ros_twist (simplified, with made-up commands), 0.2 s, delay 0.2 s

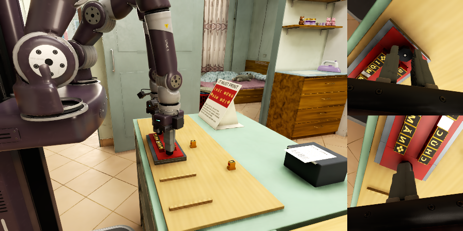R 343 -89 62, 0 -1 -100, 82 57 -1, 0. L 343 83 61, -1 1 -100, 82 57 -1, 24. Base. Camera 204 -662 375, 25 91 -32, 97 -26 0

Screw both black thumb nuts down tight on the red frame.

right_twist: {linear: {x: 0.002, y: -0.001, z: 0.000}, angular: {x: 0.03, y: -0.01, z: -0.05}}
right_gripper: {position: 0.029}
left_twist: {linear: {x: 0.000, y: -0.002, z: -0.002}, angular: {x: 0.01, y: 0.00, z: -0.03}}
left_gripper: {position: 0.039}
cmd_vel: {linear: {x: 0.000, y: 0.000}, angular: {z: 0.00}}
